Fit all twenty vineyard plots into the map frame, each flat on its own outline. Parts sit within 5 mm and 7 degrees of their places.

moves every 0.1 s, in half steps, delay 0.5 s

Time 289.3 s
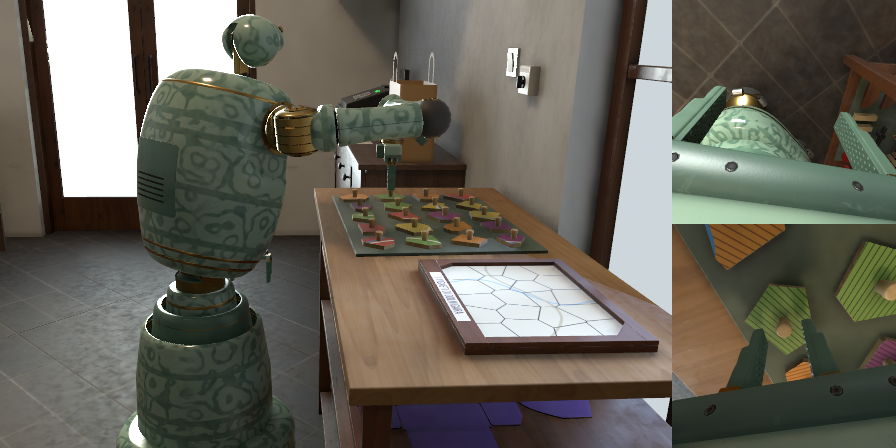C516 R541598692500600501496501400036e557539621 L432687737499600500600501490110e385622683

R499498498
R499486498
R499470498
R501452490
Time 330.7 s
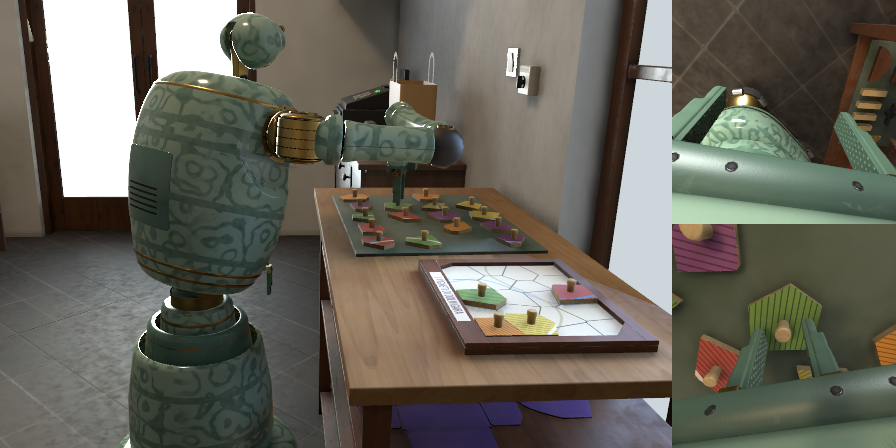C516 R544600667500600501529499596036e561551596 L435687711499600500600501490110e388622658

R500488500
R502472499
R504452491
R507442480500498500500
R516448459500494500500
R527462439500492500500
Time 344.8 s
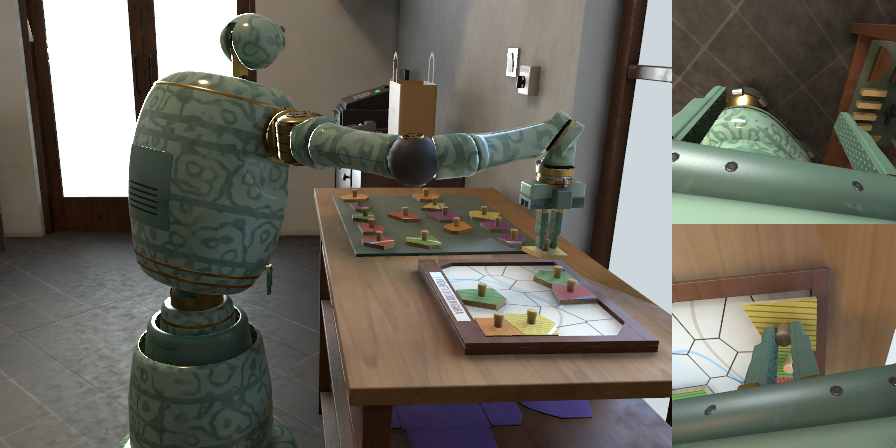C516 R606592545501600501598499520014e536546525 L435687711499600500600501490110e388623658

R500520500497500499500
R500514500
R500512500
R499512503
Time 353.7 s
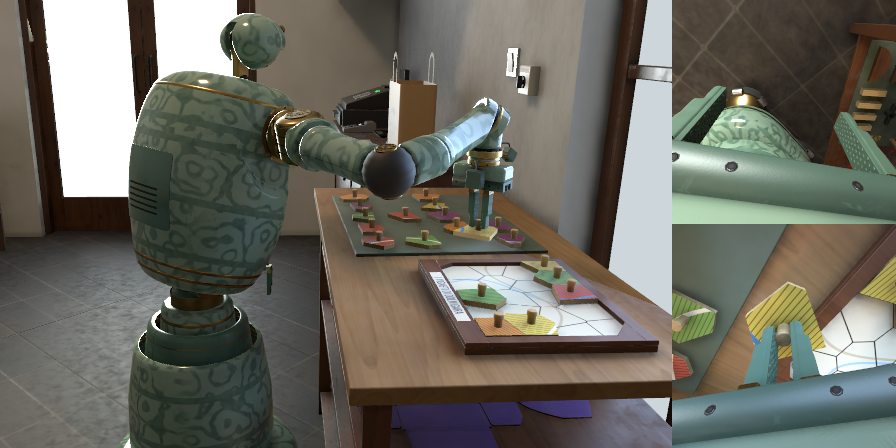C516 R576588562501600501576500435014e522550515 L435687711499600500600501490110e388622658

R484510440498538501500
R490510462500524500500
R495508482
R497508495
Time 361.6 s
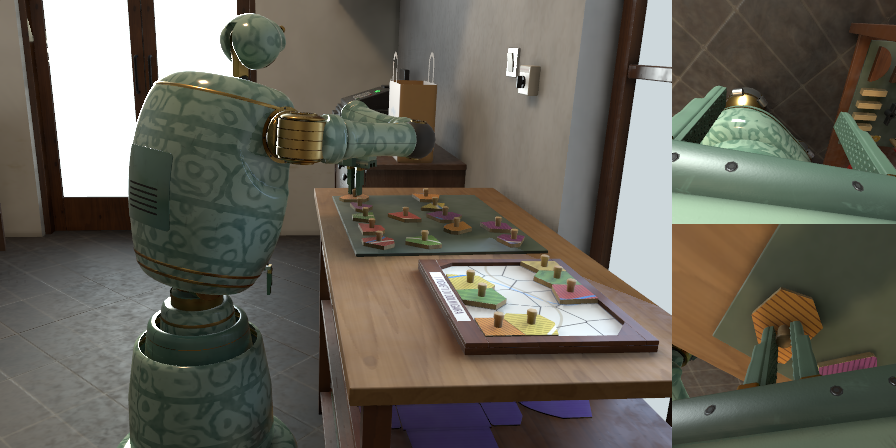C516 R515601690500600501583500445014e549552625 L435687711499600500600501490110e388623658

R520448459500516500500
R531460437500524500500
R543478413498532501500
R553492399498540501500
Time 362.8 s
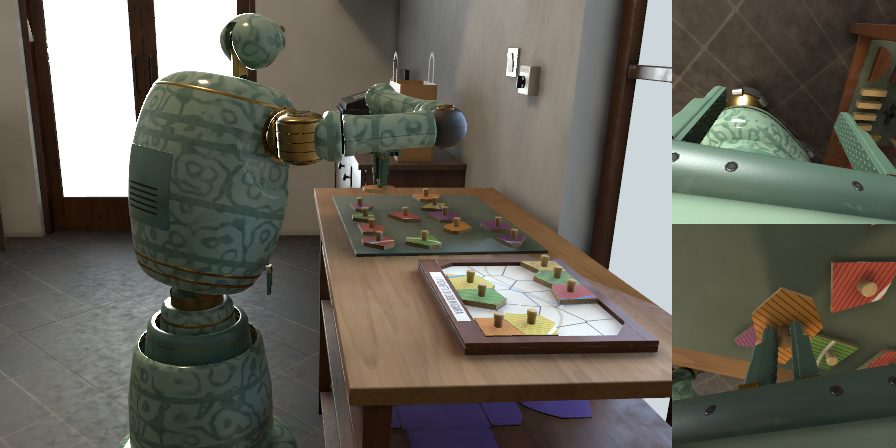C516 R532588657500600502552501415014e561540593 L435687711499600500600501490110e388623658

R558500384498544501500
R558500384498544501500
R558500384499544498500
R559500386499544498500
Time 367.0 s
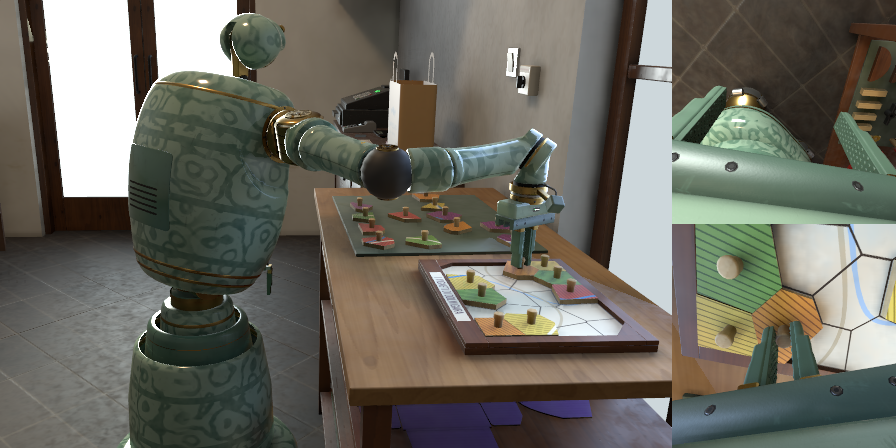C516 R593600541501600500415501448014e524550516 L435687711499600500600501490110e388623658

R497492499
R497482499
R500472504500498500500
R502462512500496500500e510496506
R502460529500490500500e518498511
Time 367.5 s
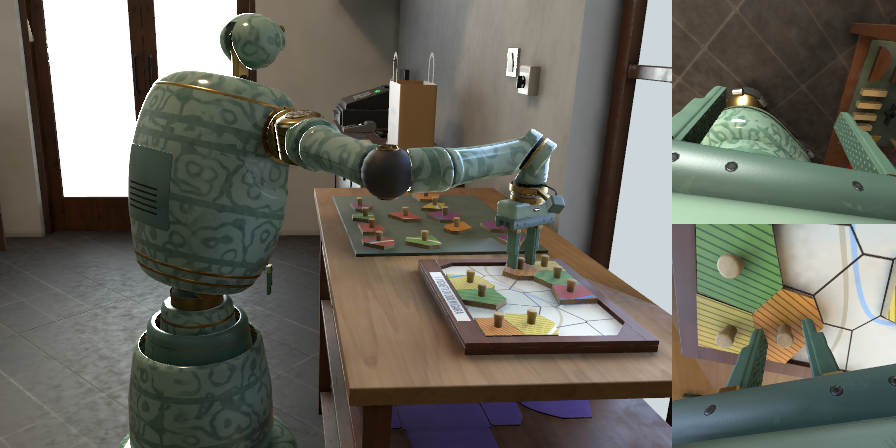C516 R593600541501600500415501448036e524550516 L435687711499600500600501490110e388623658

R504466551500482500500
R509478576498474501500
R512490597498468501500
R511496609500464500500
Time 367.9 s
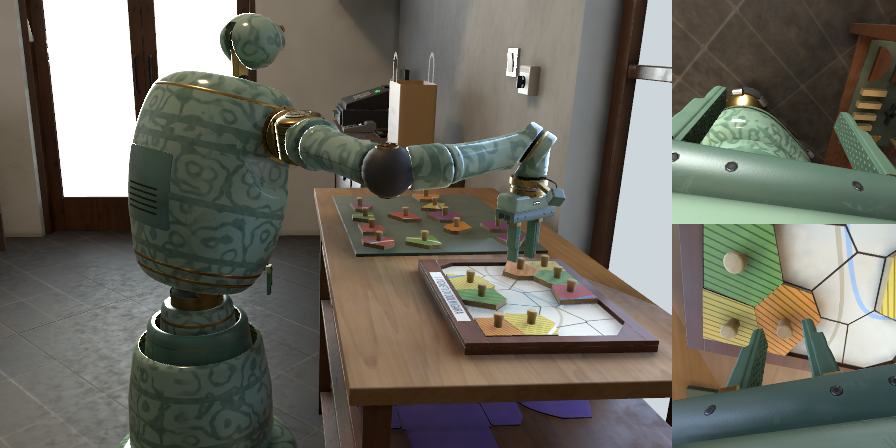C516 R593596541501600501415501447036e524549516 L435687711499600500600501490110e388623658

R512498613502462499500
R512500613500462500500
R512500613500464500500
R513502615501462502500
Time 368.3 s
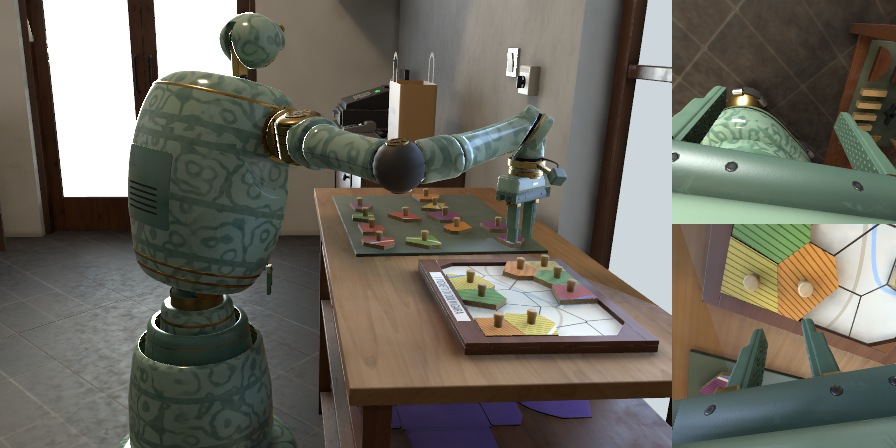C516 R595590554501600500424501435036e529548520 L435687711499600500600501490110e388622658

R512506613503462501500
R512510613502462499500
R511512611501464497500e545490578
R509512605500466500500e537490578
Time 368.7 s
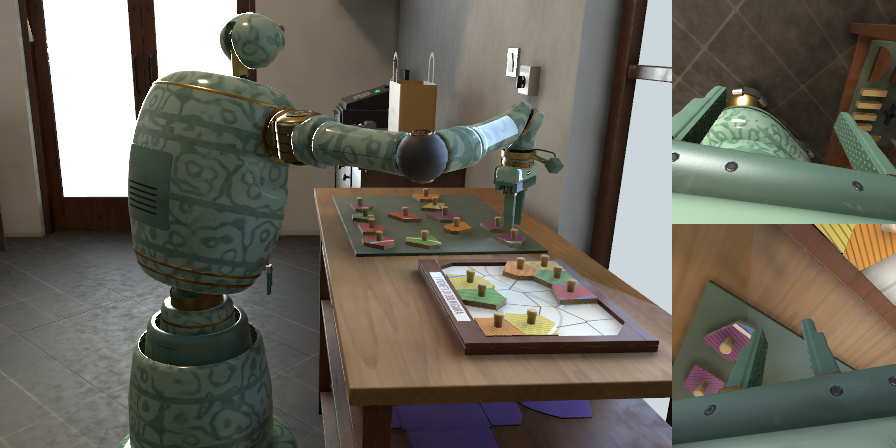C516 R597590577501600500444500417036e540545529 L435687711499600500600501490110e388622658

R510512591502470499500
R508512567502476499500
R504508544502484499500
R502502524
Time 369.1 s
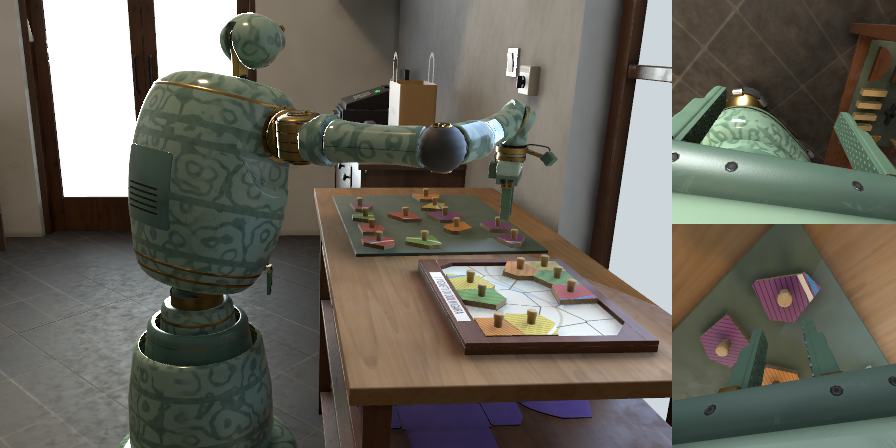C516 R600592601500600500469500405036e551544544 L435687711499600500600501490110e388622658

hold
R500500500499500498500
hold
hold
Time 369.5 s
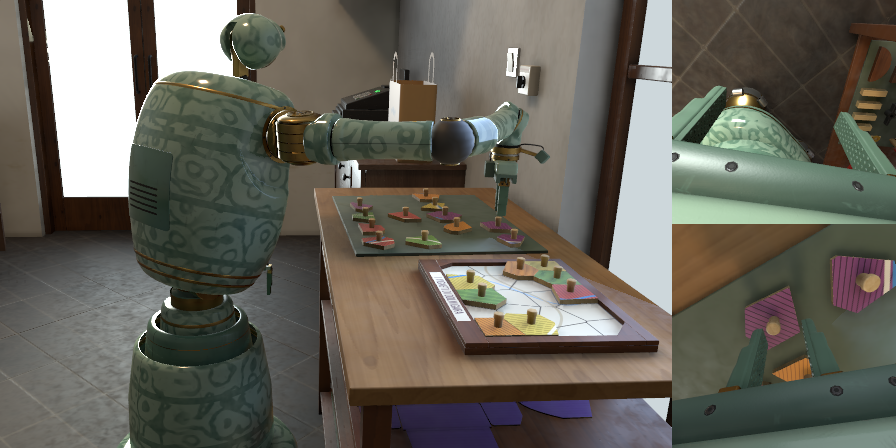C516 R601594619500600500488500401036e558543559 L435687711499600500600501490110e388623658

R499508498
R499518498
R499526498
R500526500
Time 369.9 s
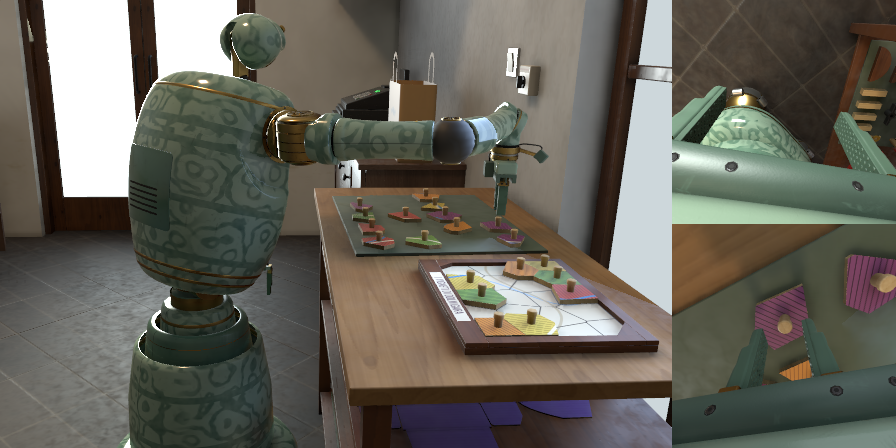C516 R602595621501600500490500401036e559543562 L435687711499600500600501490110e388623658

R500522500
R498514501500500500464
R499506498
hold
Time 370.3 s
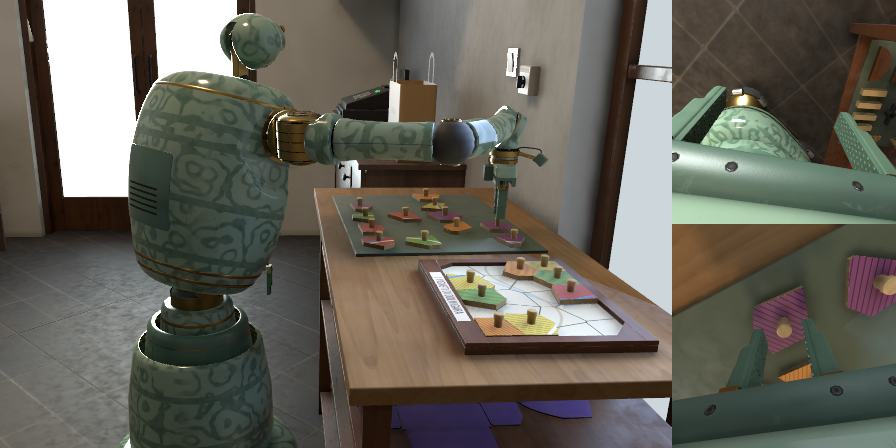C516 R602597621501600500490500401036e559543561 L435687711499600500600501490110e388623658

hold
R498498501
hold
hold
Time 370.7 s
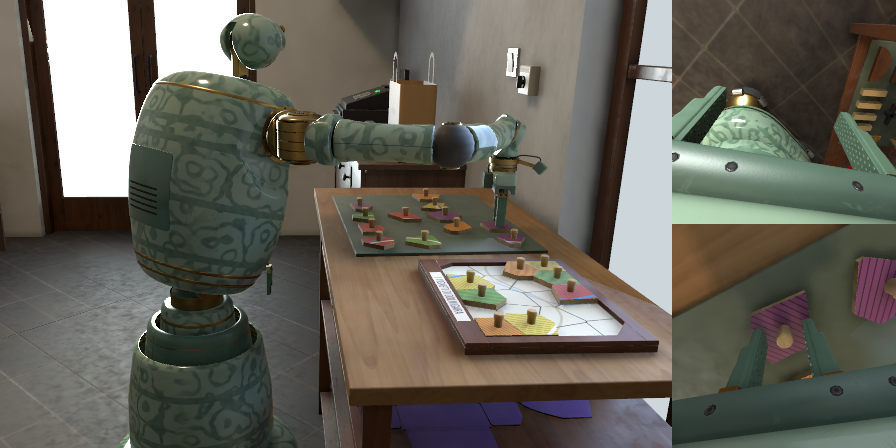C516 R602602621501600500490500401036e559545561 L435687711499600500600501490110e388623658

hold
R500496500
R500484500
R499470498
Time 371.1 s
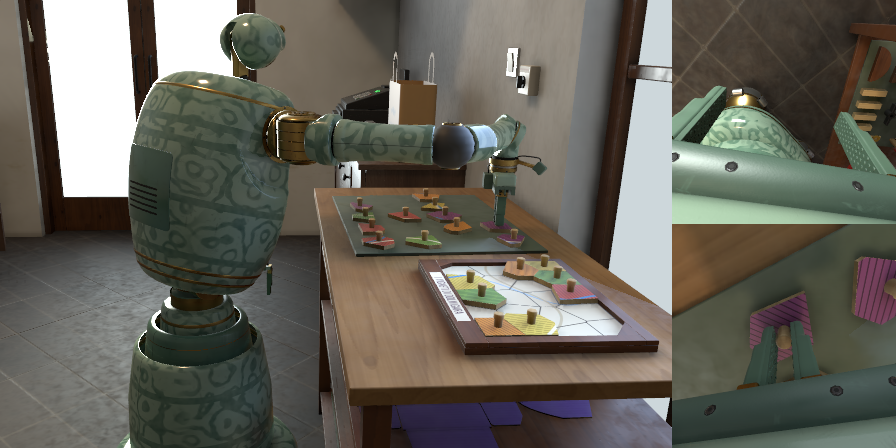C516 R602602621501600500490500401014e559545561 L435687711499600500600501490110e388623658

R497454490500498500500
R494444478501494502500
R492448454501486502500
R490460430500480500500
R485478405500472500500
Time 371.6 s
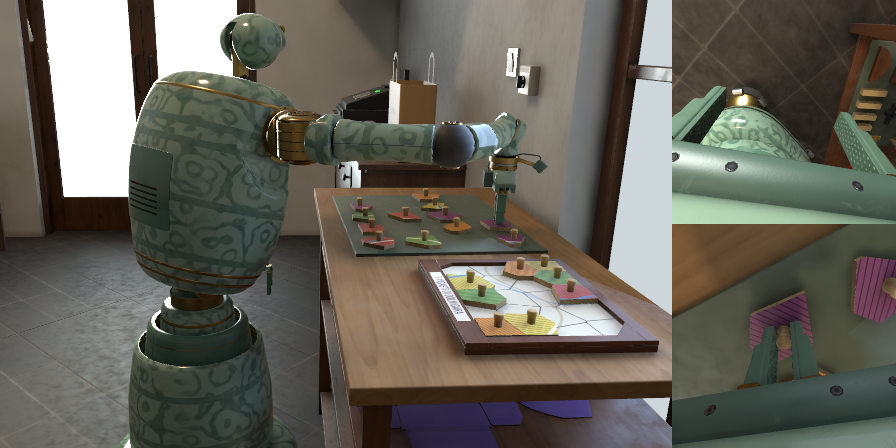C516 R602600621501600500490500401014e559545561 L435687711499600500600501490110e388623658

R481492389498466501500
R479498378498464501500
R479498374498464501500
R479500374498464501500
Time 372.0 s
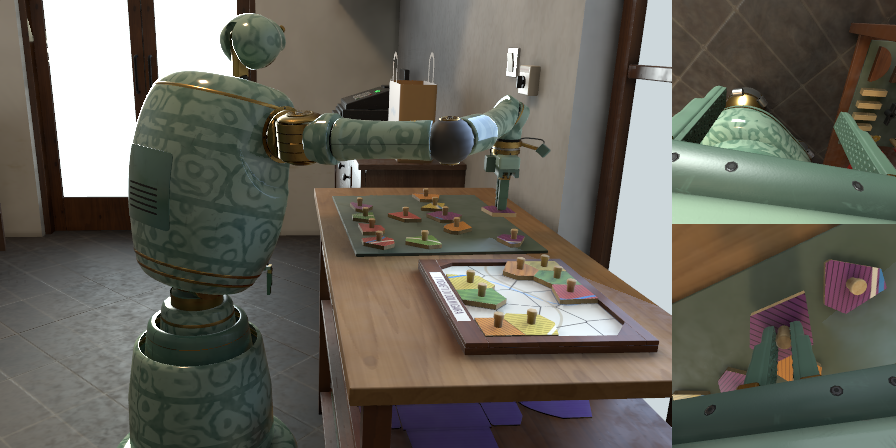C516 R601589614501600501497501400014e557542557 L435688711499600500600501490110e388623658

R479500374498462501500
R479500374498462501500
R479500374500462500500e438518443
R480500376500464500500e438524452
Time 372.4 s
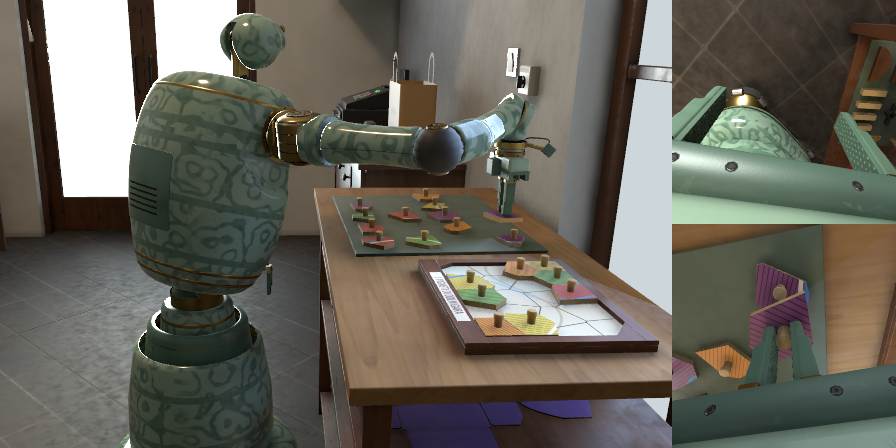C516 R597588591501600501521500402014e549544540 L435687711499600500600501490110e388623658

R480500376498464501500e443524461
R480500376498464501500e447522468
R480500376498464501500e453520474
R479500374498464501500e459522480
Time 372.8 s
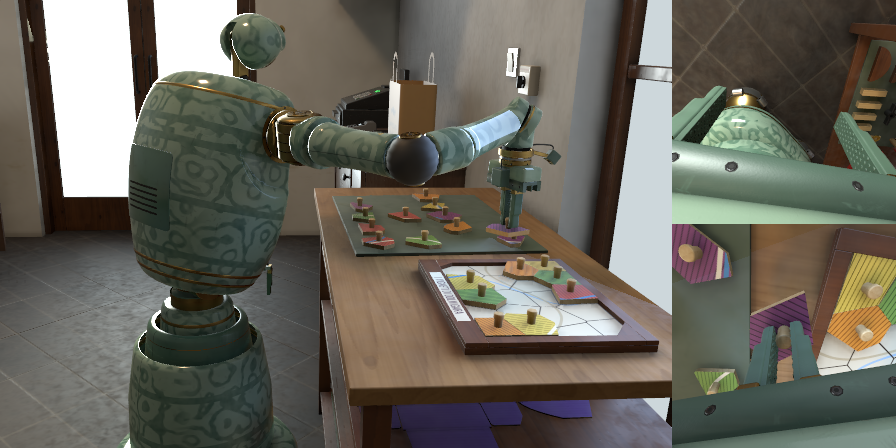C516 R593588564501600500547500411014e535546525 L435687711499600500600501490110e388623658

R479500374497462499500e466522485
R480500376499462498500e472514488
R482502379500466500500e477506492
R483504393497470499500e485502495
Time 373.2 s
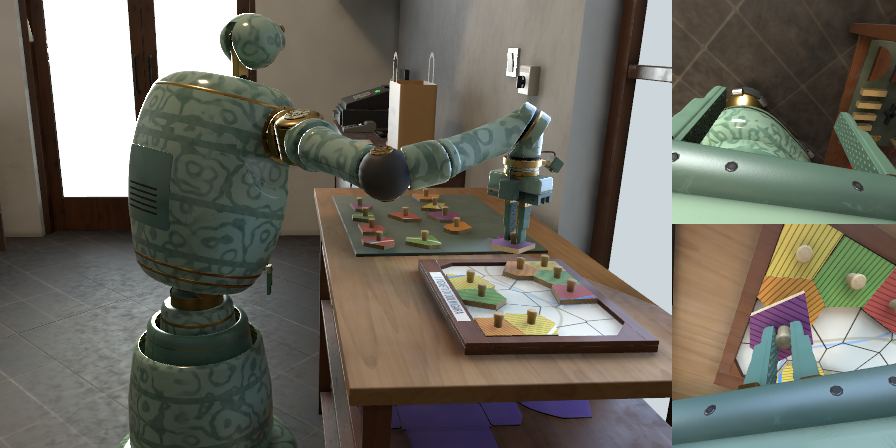C516 R589588538500600501568500427014e523551516 L435687711499600500600501490110e388623658

R486506411497474499500e497506499
R490508439497482499500
R494510462497488499500
R499508482
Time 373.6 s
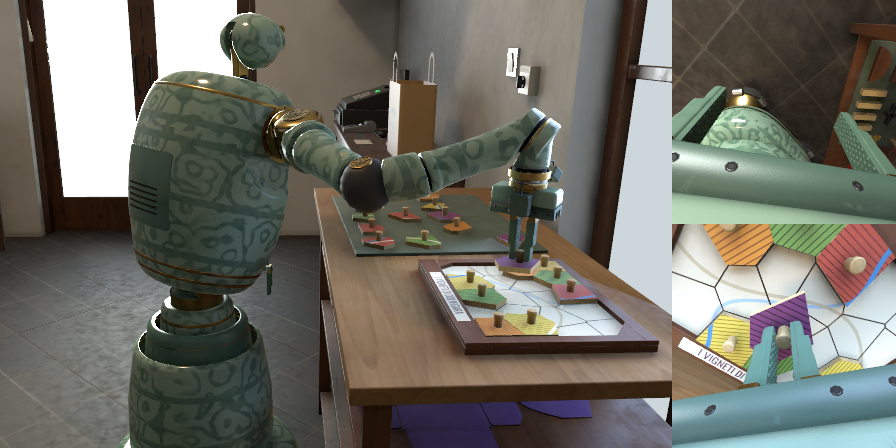C516 R585588512501600501585500448014e515555512 L435687711499600500600501490110e388622658

R501506495
R500506500
R500504500
hold
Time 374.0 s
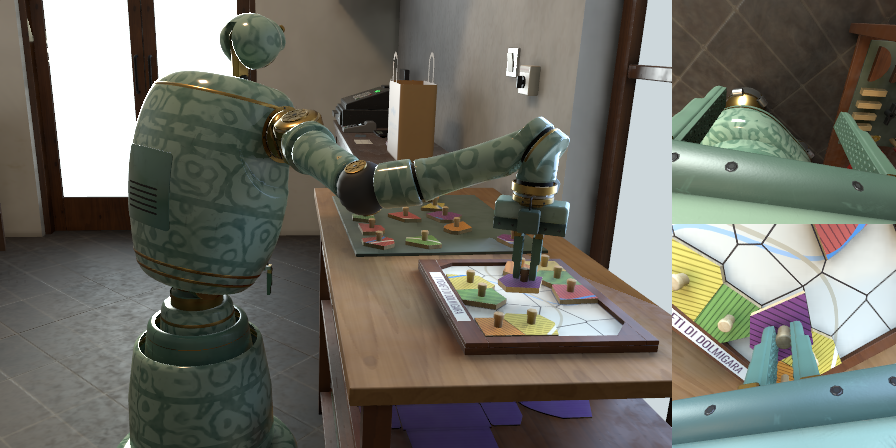C516 R582590496501600500593500463014e514556512 L435687711499600500600501490110e388622658

hold
hold
R501508502
R504518502
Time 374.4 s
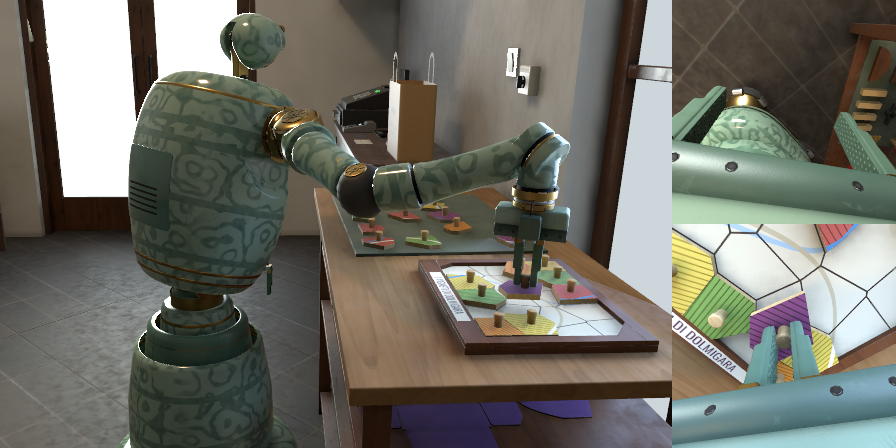C516 R582592494501600499593499464014e514557512 L435687711499600500600501490110e388622658

R504524502
R501522502
R500518500
R499514498
R497512499
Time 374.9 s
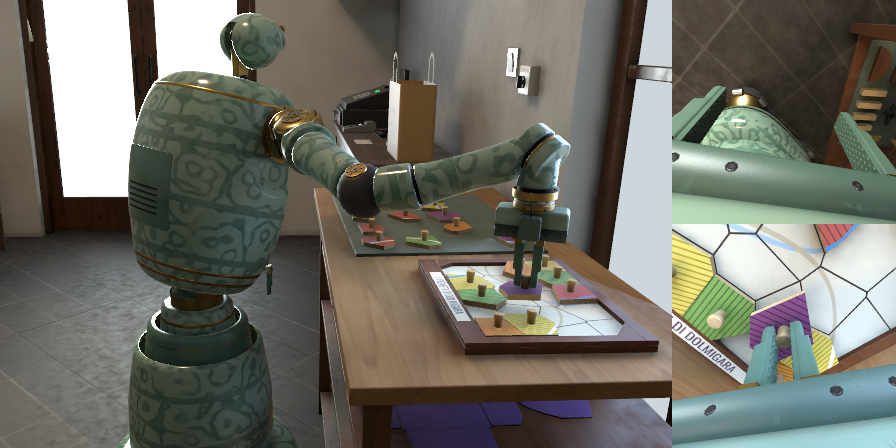C516 R582592494501600499593499464014e514558512 L435687711499600500600501490110e388622658

R495510499e498512501
R496508498
hold
hold
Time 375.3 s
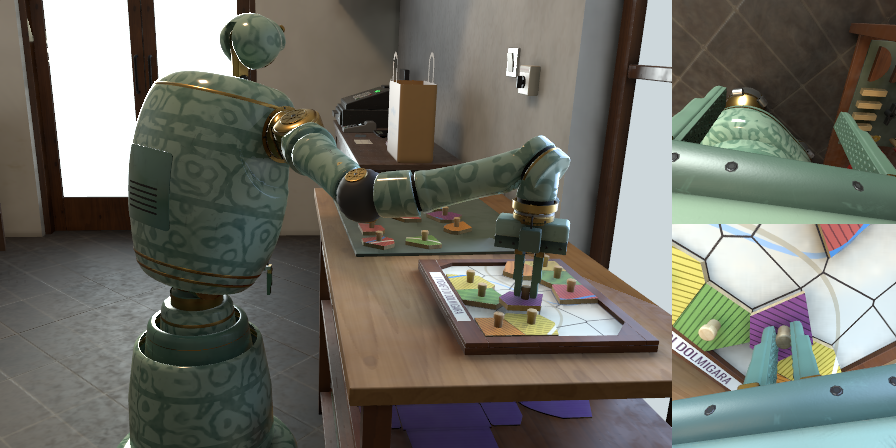C516 R583597495501600499593499464014e514560512 L435687711499600500600501490110e388622658

R498500501
hold
hold
R500498500501500502522
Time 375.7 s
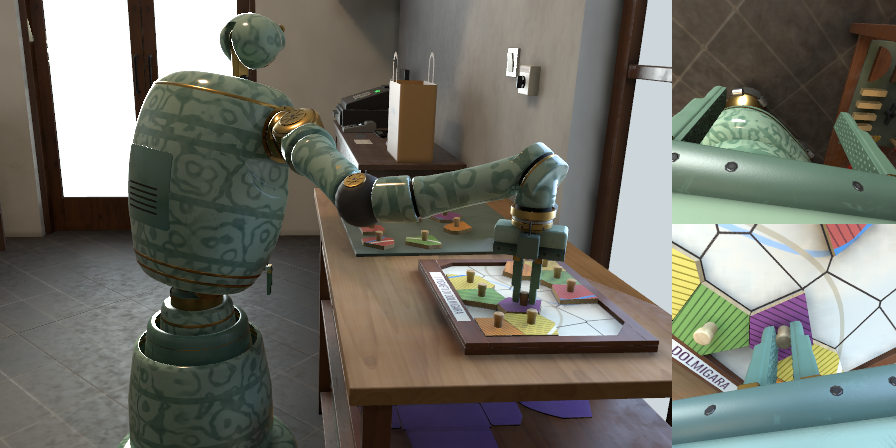C516 R582600494501600499593499464014e513562513 L435687711499600500600501490110e388622658

hold
hold
hold
R499498498
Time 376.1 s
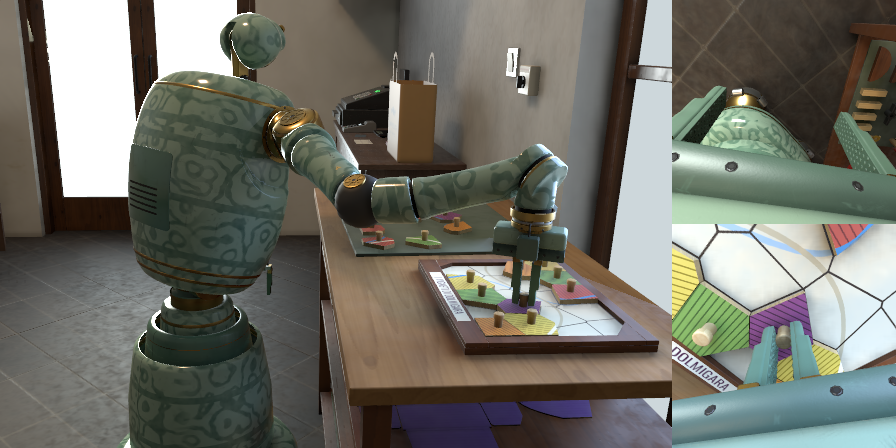C516 R582600494501600499593499464014e513562513 L435687711499600500600501490110e388622658

R499490498
R498478501
R499466510499498498500
R498458522499496498500
R499460542500490500500
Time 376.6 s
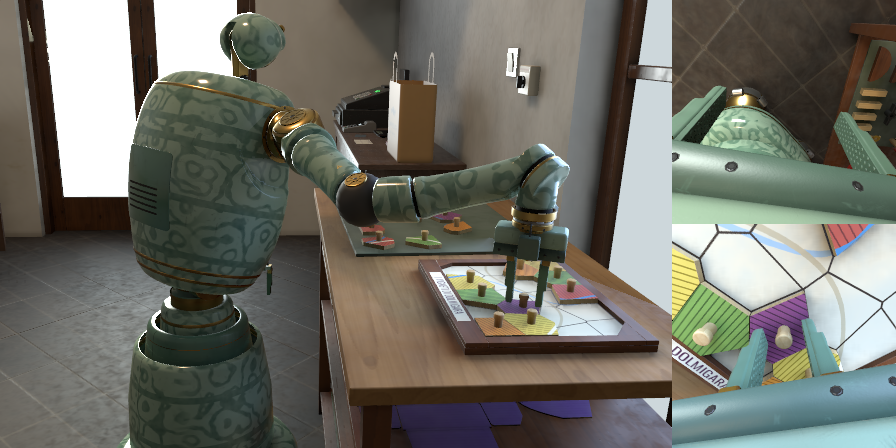C516 R582600494500600500593500464036e514562513 L435687711499600500600501490110e388622658

R497470564500484500500e493490495
R494484591500478500500e491498496
R493494610500476500500
R495500620503474501500
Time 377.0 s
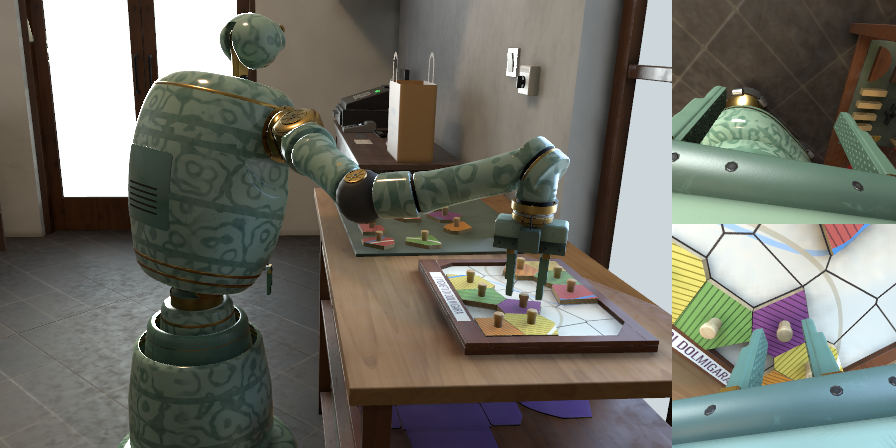C516 R582596495501600500593499465036e513560512 L435687711499600500600501490110e388622658

R494500623503472501500e511492503
R494500623503472501500e520494507
R494500623501472502500e529488511
R495498625501472502500e542488517
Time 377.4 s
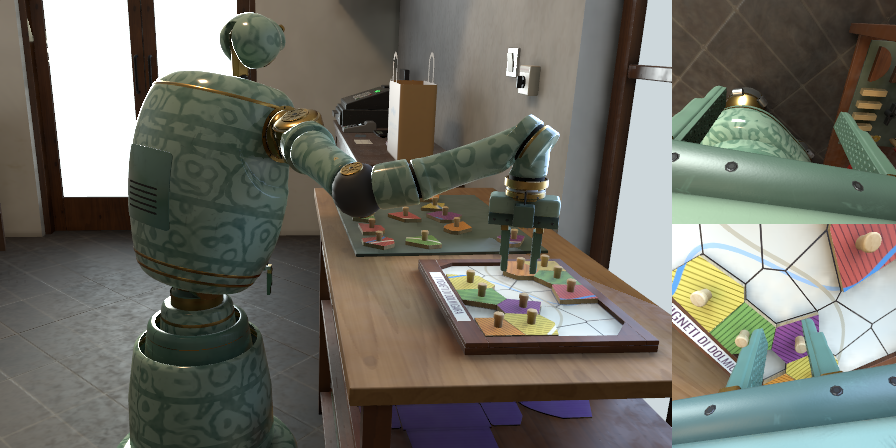C516 R581590508501600499597499475036e512557511 L435687711499600500600501490110e388622658

R494500623503472501500
R494498623502472499500
R494500623502472499500
R495500625503472501500
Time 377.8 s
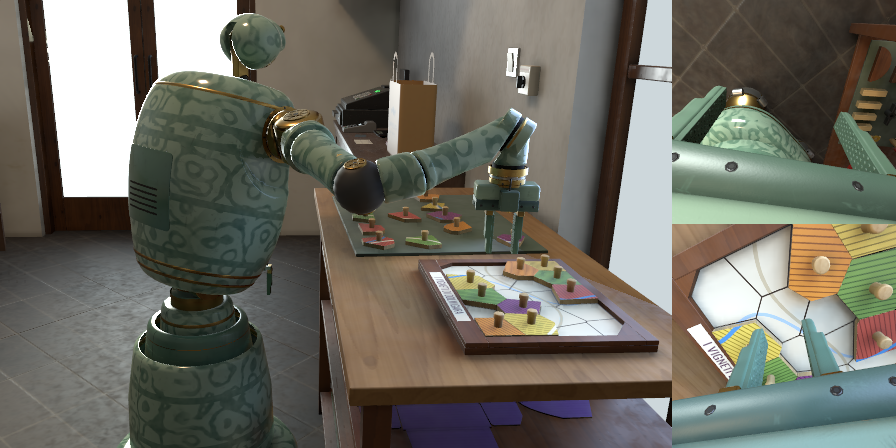C516 R580590533501600499600499494036e513555511 L435687711499600500600501490110e388622658

R495500625503472501500
R494504623502472499500
R494508623502472499500
R494512623500472500500
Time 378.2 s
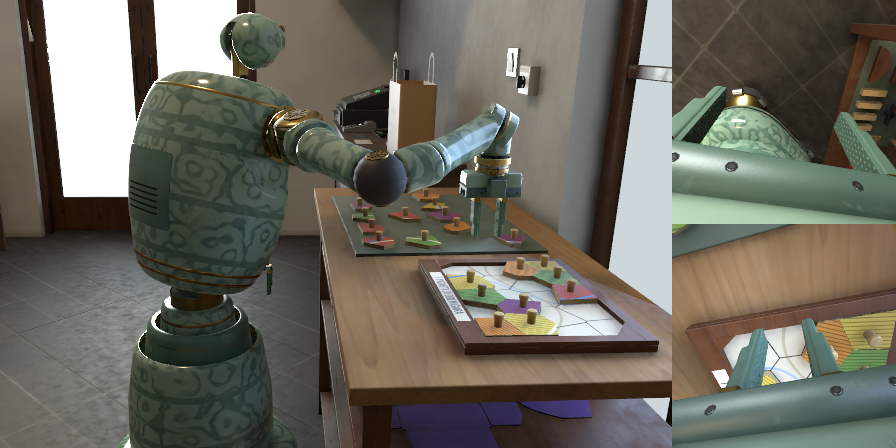C516 R579590559501600499599499514036e522552515 L435687711499600500600501490110e388622658

R497512619500472500500
R496512606503476501500
R496512590503480501500e542482566
R497510564502486499500
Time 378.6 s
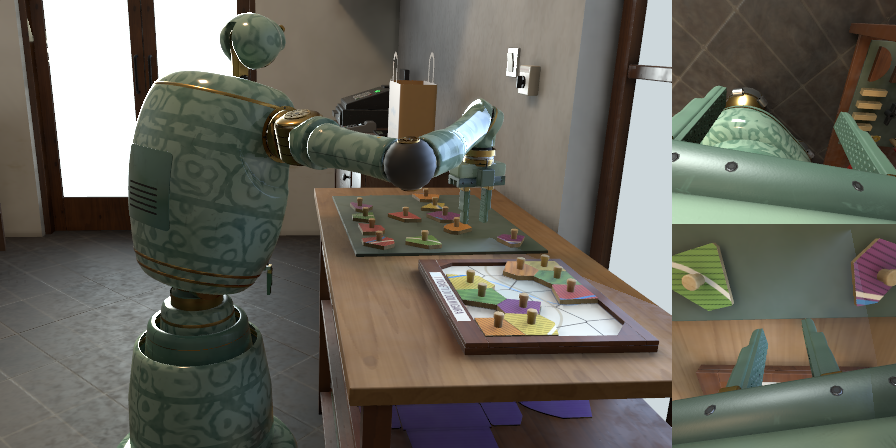C516 R577590584501600500594499534036e536547525 L435687711499600500600501490110e388622658

R499504539501492497500
R500502516502496499500
hold
hold
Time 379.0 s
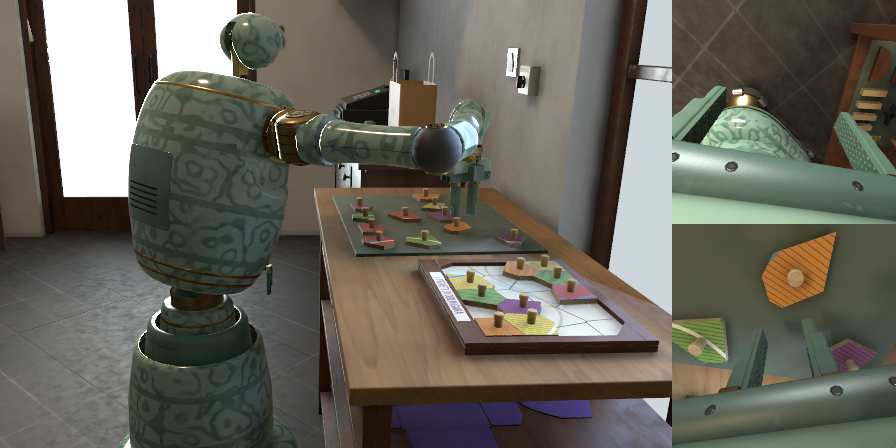C516 R576593608500600499586500551036e549543541 L435687711499600500600501490110e388622658

R500498500
R500500500
R498508501
R498516501
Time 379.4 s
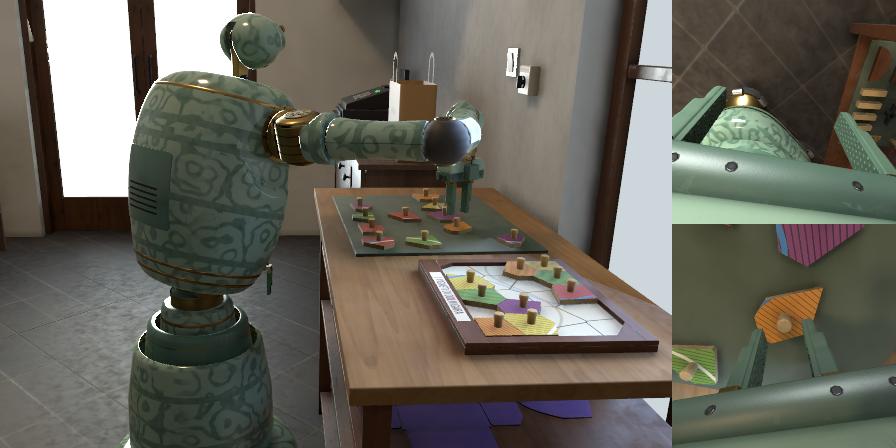C516 R576595618500600500582500557036e554541548 L435687711499600500600501490110e388622658

R500524500
R500528500
R499522498
R497514499500500500464
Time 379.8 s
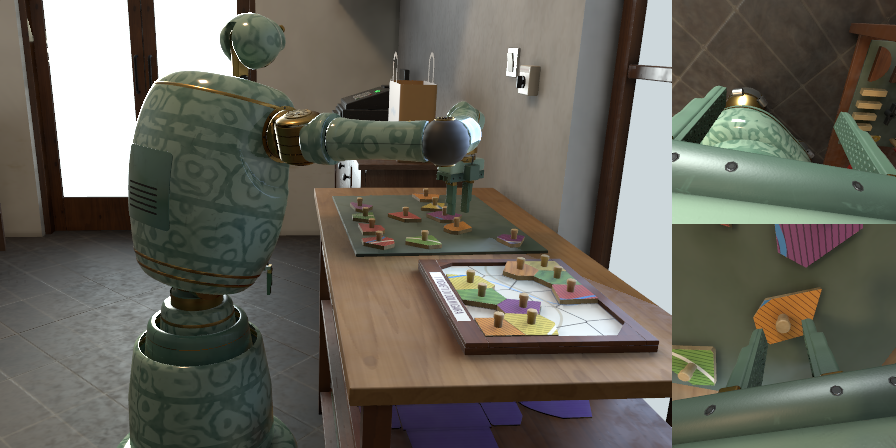C516 R576595618500600500582500557036e553541548 L435687711499600500600501490110e388622658

R500506500
R500502500
hold
R499498498
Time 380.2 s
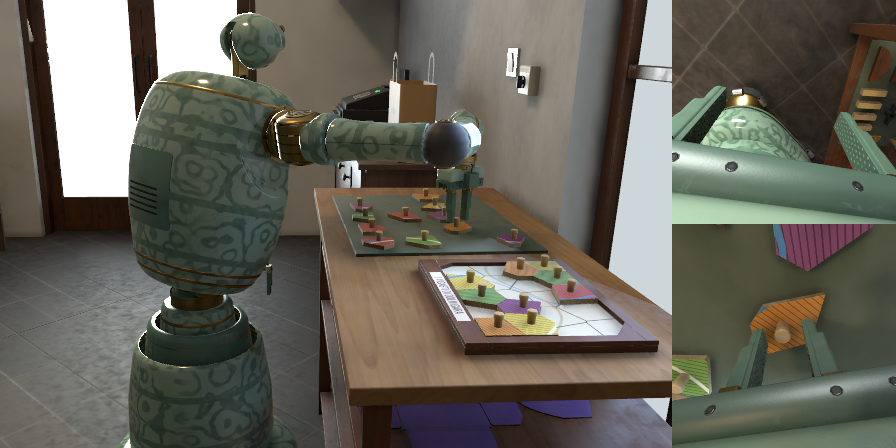C516 R576600618500600500582500557036e554543548 L435687711499600500600501490110e388622658

R499486498
R499470498
R500452491502506499500
R501444477500512500500
R503448452500524500500
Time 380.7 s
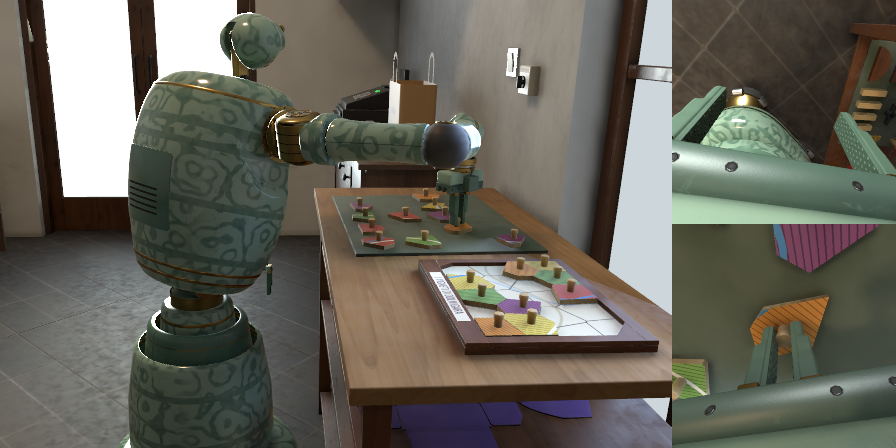C516 R576601618500600500582500557014e554543548 L435687711499600500600501490110e388622658

R504460426500538500500
R504478399500552500500
R505492380498562501500
R508500369498568501500
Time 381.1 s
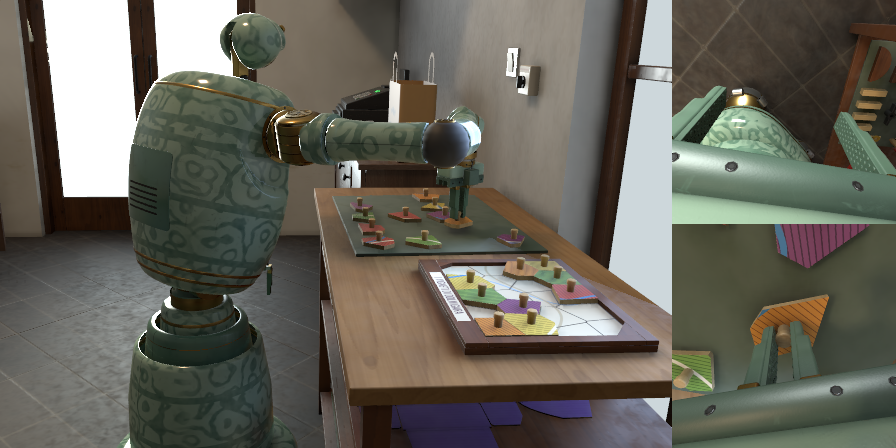C516 R576596617500600501583499556014e553542547 L435687711499600500600501490110e388622658

R508500364498570501500e427534429
R505500364498570501500e429532437
R508500364498572501500e429528448
R508500364498572501500e434520457
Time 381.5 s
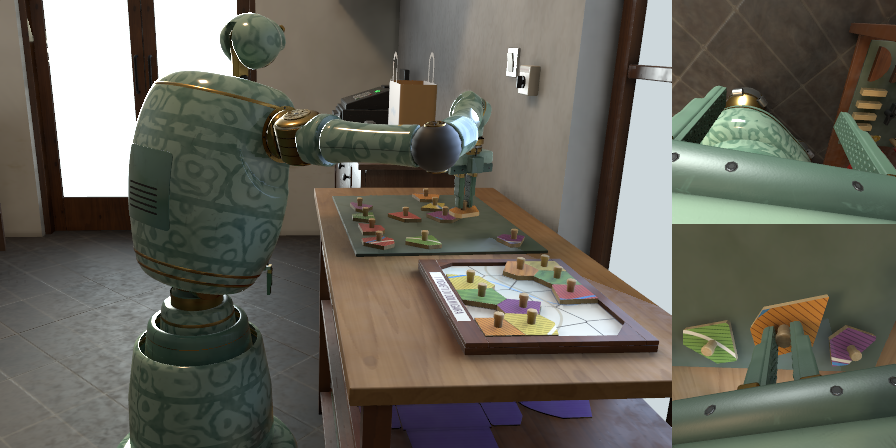C516 R577588603501600501594499533014e546543536 L435687711499600500600501490110e388622658

R507502363498572501500e438514464
R506500365498570501500e444506470
R507500363497570499500e452504477
R508500364497570499500e462502482
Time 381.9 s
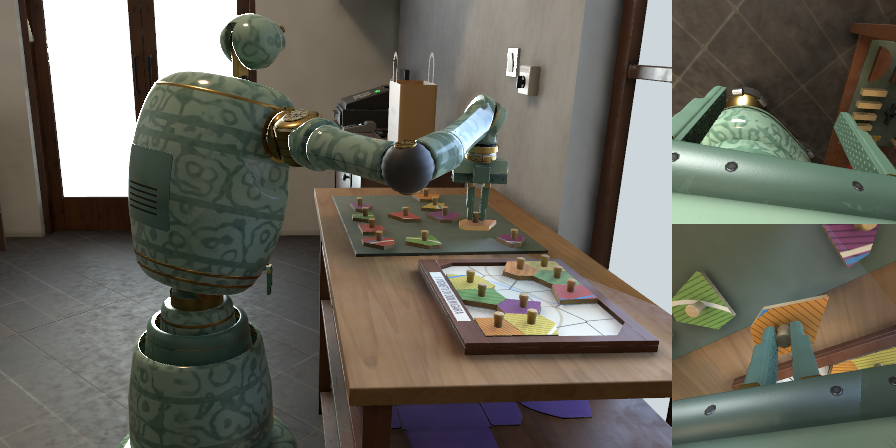C516 R578588575500600501599500484014e531550521 L435688711499600500600501490110e388623658

R508502369499568498500e472502488
R505506384499560498500e482500492
R505510403498552501500e489502497
R504510434498536501500e497502499
